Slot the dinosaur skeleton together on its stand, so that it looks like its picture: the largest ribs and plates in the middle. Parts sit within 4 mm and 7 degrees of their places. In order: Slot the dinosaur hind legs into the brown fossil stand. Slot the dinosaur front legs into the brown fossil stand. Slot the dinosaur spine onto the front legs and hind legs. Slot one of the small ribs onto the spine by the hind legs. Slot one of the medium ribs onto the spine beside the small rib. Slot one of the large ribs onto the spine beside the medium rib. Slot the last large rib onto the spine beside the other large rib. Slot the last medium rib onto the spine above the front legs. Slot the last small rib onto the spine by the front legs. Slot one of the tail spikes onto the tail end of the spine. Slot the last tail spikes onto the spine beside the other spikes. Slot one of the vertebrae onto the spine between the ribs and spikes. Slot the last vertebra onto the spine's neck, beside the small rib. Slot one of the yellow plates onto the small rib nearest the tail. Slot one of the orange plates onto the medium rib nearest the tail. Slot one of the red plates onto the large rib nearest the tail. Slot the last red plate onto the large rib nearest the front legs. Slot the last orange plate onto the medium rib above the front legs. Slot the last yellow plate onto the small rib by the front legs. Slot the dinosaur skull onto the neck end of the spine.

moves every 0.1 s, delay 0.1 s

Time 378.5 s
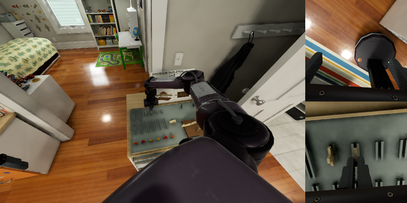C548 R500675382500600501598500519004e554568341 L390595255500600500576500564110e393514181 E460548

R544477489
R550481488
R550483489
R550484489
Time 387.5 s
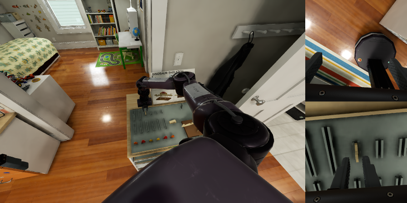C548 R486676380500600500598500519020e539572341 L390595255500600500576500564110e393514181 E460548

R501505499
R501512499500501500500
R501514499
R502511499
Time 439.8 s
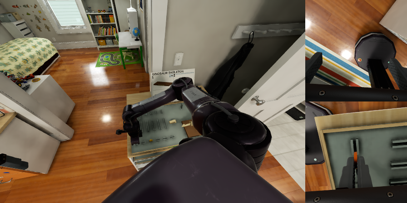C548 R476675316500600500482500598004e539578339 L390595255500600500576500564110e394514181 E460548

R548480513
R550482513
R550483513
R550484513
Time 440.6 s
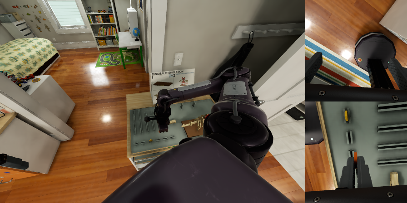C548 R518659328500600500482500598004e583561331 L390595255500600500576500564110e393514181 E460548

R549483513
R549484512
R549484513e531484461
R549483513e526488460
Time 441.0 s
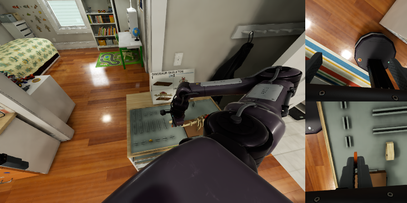C548 R539652334500600500482500598004e601552315 L390595255500600500576500564110e393514181 E460548

R549483512e521489462
R550483512e516489465
R549483513e512490469
R549484512e510492471
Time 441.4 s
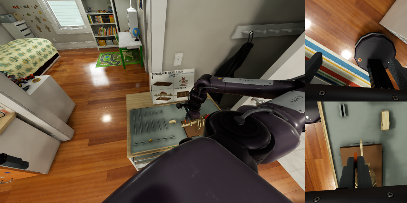C548 R561645340500600500482500598004e611546297 L390595255500600500576500564110e392514182 E460548

R549484512e506491477
R548484512e502484484
R545486511
R534494509
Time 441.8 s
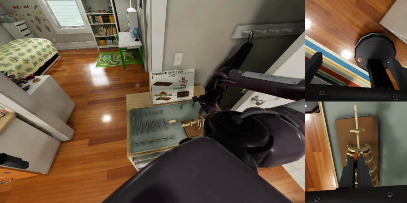C548 R584637347500600500482500598004e614539285 L390595255500600500576500564110e392514182 E460548

R523503506
R512514502
R503521499
R499521499
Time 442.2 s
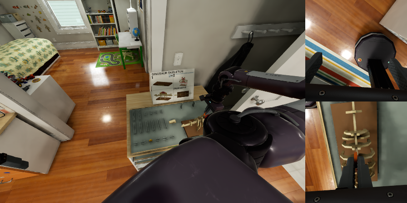C548 R591643349500600500482500598004e613539287 L390595255500600500576500564110e392514182 E460548

R499517498
R500509498
hold
hold
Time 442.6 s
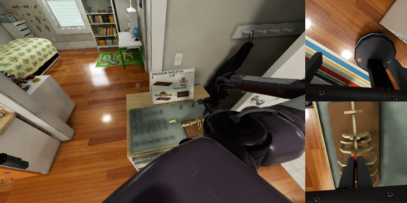C548 R591648348500600500482500598004e613540289 L390595255500600500576500564110e392514181 E460548

hold
R499500499
R498501500500499500500
R499502500
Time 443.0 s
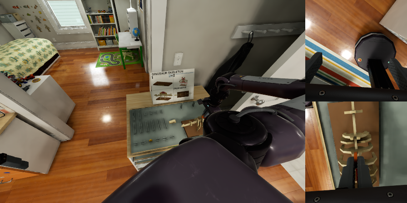C548 R590648349500600500482500598004e613540289 L390595255500600500576500564110e392514182 E460548

R500502499
R500503498
R500504498
R500504498
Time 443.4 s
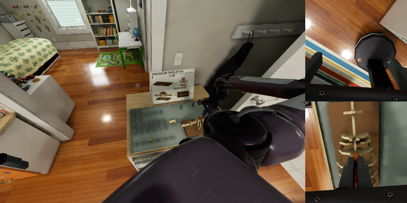C548 R590649349500600500481500598004e613540290 L390595255500600500576500564110e392514182 E460548

R500505498
R499506499
R499506499
R500504498
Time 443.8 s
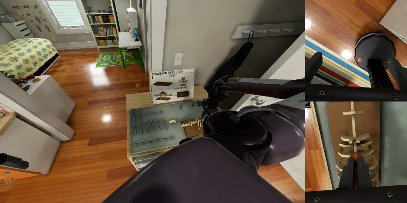C548 R590653349500600500481500598004e612541291 L390595255500600500576500564110e392514182 E460548

hold
hold
R500499499
hold
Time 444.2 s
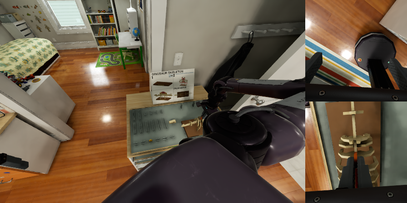C548 R590653349500600500481500598004e612541292 L390595255500600500576500564110e392514182 E460548

hold
R500499499500500500511
hold
hold
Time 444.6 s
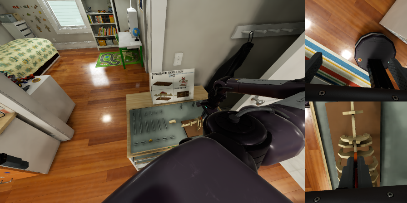C548 R590653349500600500481500598007e612541292 L390595255500600500576500564110e392514182 E460548

R500499498
R500498498
R500491498
R500482499501500500505e502498492
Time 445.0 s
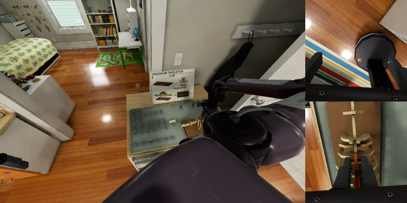C548 R590653349500600500481500598015e612541292 L390595255500600500576500564110e392514182 E460548

R500477498e503499489
R498476498500500500500
R493482496
R484491493
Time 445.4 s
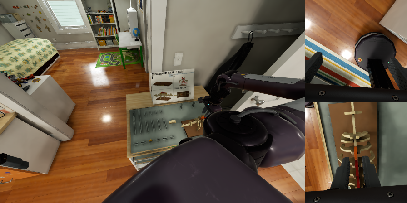C548 R589643348500600500481500598020e614540287 L390595255500600500576500564110e392514182 E460548

R472500490
R462508488
R456512486
R454513484e496511519
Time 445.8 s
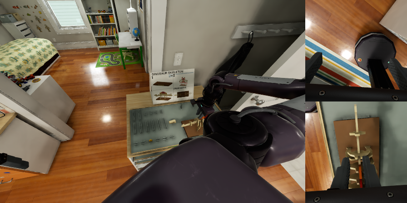C548 R574645344500600500481500598020e613541291 L390595255500600500576500564110e392514182 E460548

R454514484
R454514485
R454514484
R454514484
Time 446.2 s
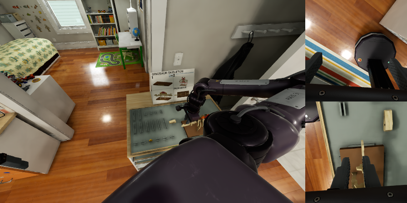C548 R553652337500600500481500598020e608546303 L390594255500600500576500564110e393514182 E460548

R454514485
R454514485
R455514484
R455514484
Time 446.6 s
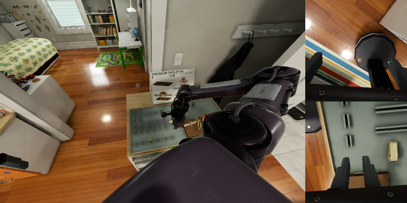C548 R533658331500600500481500598020e597554319 L390595255500600500576500564110e393514181 E460548

R455513485
R454513485e456521532
R454514485e453520529
R456515486e452521523
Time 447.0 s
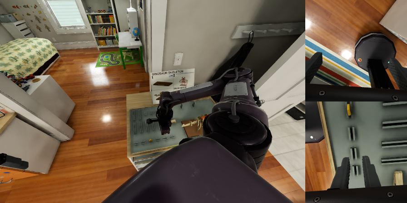C548 R513665324500600500481500598020e579564333 L390595255500600500576500564110e393514181 E460548

R461519486e455521517
R467522488
R480521493
R492517497
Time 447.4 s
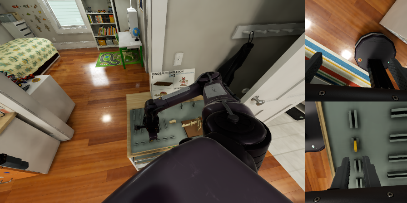C548 R499674320500600500481500598020e563572338 L390595255500600500576500564110e393514181 E460548

R499510498
hold
R501500500
hold
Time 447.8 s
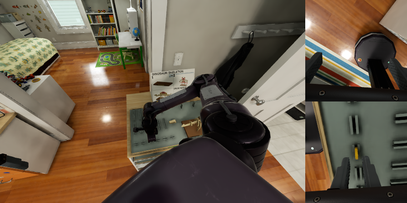C548 R498677320500600500481500598020e562573338 L390595255500600500576500564110e393514181 E460548

R500501500
R501507500500501500500
R501513500
R501515500
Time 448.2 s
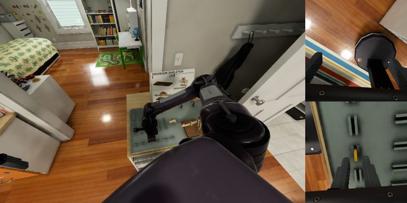C548 R498680320500600500482500598020e561575338 L390595255500600500576500564110e393514181 E460548

R501514499501500501500
R501508499
hold
hold
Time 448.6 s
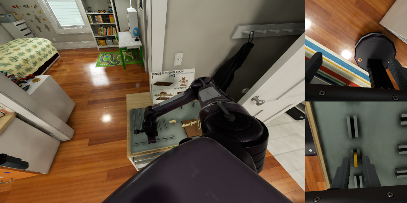C548 R498684320500600501482499598020e561577337 L390595255500600500576500564110e393514181 E460548

R501500500500500500480
hold
hold
hold
hold
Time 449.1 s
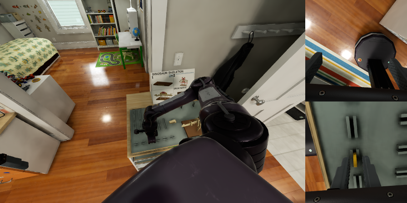C548 R498684320500600501482499598020e561577337 L390595255500600500576500564110e393514181 E460548

hold
hold
hold
R501497499
R501490500
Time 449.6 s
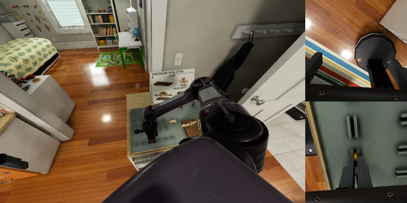C548 R498684320500600500482499598004e561577337 L390595255500600500576500564110e393514181 E460548

R504481500
R514473504
R527470507
R538473511
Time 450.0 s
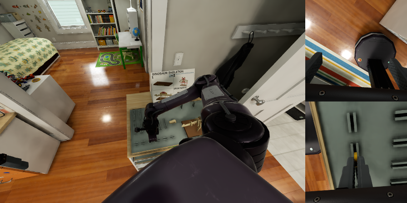C548 R501677321500600501482499598004e566573337 L390595255500600500576500564110e393514181 E460548

R545477513
R547479514
R547480514
R547480514
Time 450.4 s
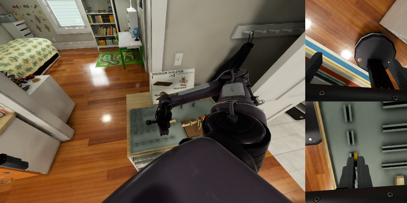C548 R521665328499600501482499598004e590559326 L390595255500600500576500564110e393514181 E460548

R547479513
R548479513
R547480513e528483463
R547480514
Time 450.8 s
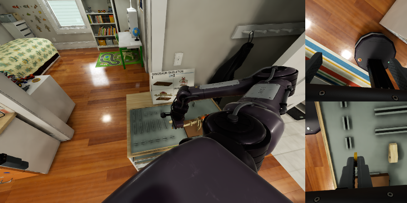C548 R540657333499600501482499598004e602551314 L390595255500600500576500564110e393514181 E460548

R547479514
R548479514
R547480514
R546480514e508492475
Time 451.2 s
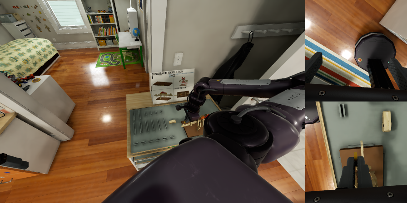C548 R563647341499600500482499598004e612543294 L390595255500600500576500564110e392514182 E460548

R544481513e506495479
R537488510e503497487
R528497507
R515509504
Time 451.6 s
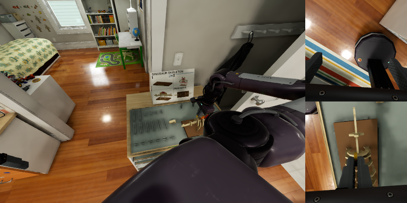C548 R581641346499600500482499598004e614541287 L390595255500600500576500564110e392514182 E460548

R505518501
R500520499
R500517498500500500500
R500509498
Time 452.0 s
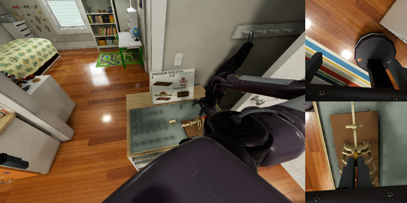C548 R583648347500600500482500598004e613542290 L390595255500600500576500564110e392514182 E460548

R500502498
hold
hold
R499500499500499499500
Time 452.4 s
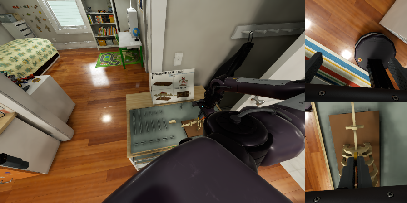C548 R583650347499600500482500598004e613542291 L390595255500600500576500564110e392514182 E460548

R499501500
R499502500
R500503499
R500503498
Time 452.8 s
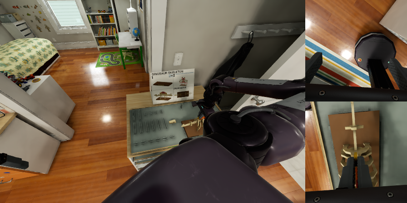C548 R583651348500600500481500598004e613542292 L390595255500600500576500564110e392514182 E460548

R500503498
R500504498
R500506498
R500506499
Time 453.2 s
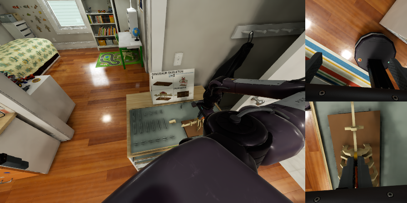C548 R583653347500600500481500598004e612542293 L390595255500600500576500564110e392514182 E460548

R500505499
R500503499
R500502499
hold
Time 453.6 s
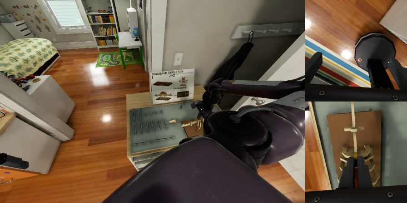C548 R583655347500600500481500598004e612543294 L390595255500600500576500564110e392514182 E460548

hold
hold
hold
R500499498500500500511
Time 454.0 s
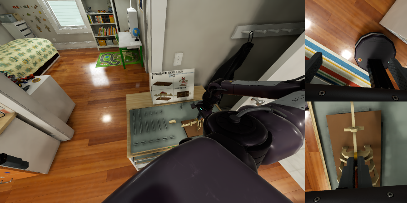C548 R583656348500600500481500598004e612543294 L390595255500600500576500564110e392514182 E460548

hold
hold
hold
hold
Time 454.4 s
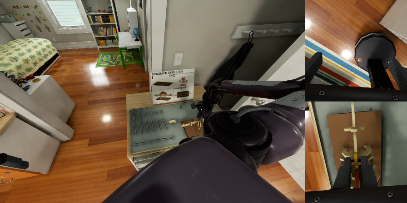C548 R583656347500600500481500598015e612543294 L390595255500600500576500564110e392514182 E460548

hold
R500494499
R500485499
R499479499500500500521e503499491
R499477499e503500491
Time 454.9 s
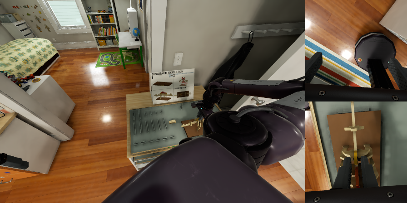C548 R583652347500600500481500598015e613542291 L390595255500600500576500564110e392514181 E460548

R494482501
R486494504
R475508507
R466519511
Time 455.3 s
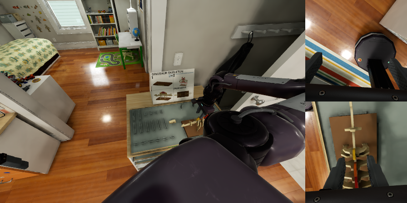C548 R580646349500600500481500598036e612542292 L390595255500600500576500564110e392514182 E460548

R460525513
R459527514
R459529513
R460531511
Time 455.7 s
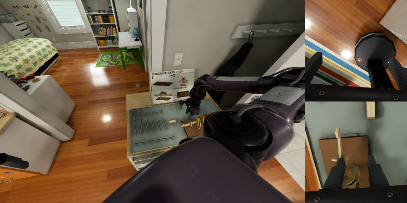C548 R561658355500600499481501598036e603550312 L390595255500600500576500564110e393514181 E460548

R464533510
R471536509501500501500
R481534506
R491526502
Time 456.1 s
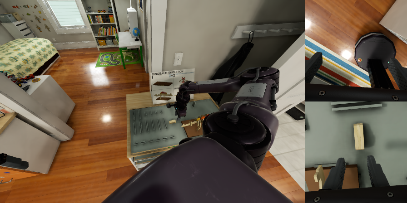C548 R547674360500600499481501598036e592559324 L390595255500600500576500564110e393514181 E460548

R497515500
R500505499
hold
hold
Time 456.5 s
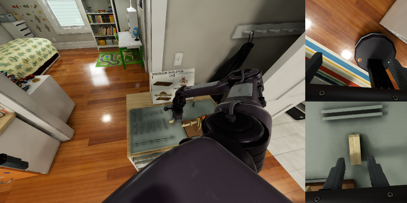C548 R546680360500600500481500598036e590560326 L390595255500600500576500564110e393514181 E460548

hold
R500508499
R500516499501501500500
R500517498
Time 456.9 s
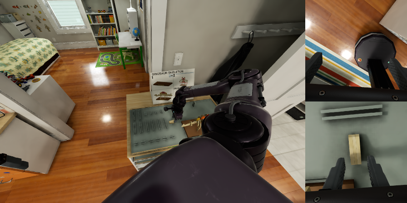C548 R546683360500600500482500598036e588562327 L390595255500600500576500564110e393514181 E460548

R500514499
R500508499
R500502498e495499504
Re495499504
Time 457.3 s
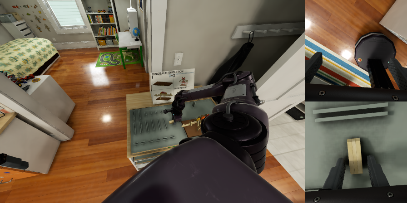C548 R545688360500600500482499598036e586563328 L390595255500600500576500564110e393514181 E460548

R499498500500500500464
R500499499
hold
hold
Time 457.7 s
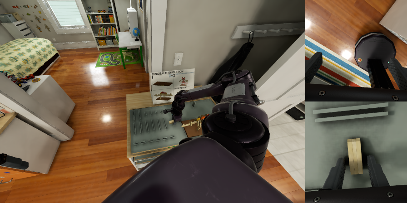C548 R546688360500600500482500598030e586563328 L390595255500600500576500564110e393514181 E460548

hold
hold
R500498498
R500490498
R500481499
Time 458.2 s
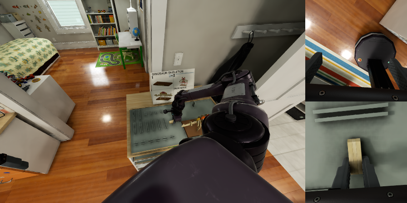C548 R546687360500600500482500598018e587562328 L390595255500600500576500564110e393514181 E460548

R500473499502500500500
R502467497505500501500
R505460492508500501500
R510456484510500502500
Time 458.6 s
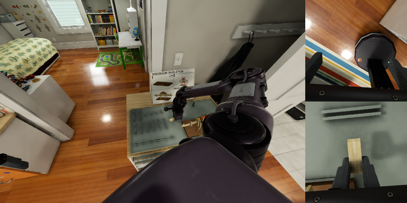C548 R546675360499600506482494598018e596556320 L390595255500600500576500564110e393514181 E460548

R516462473511500502500
R521472465511500502500
R521486465511499502500
R517499470509500502500
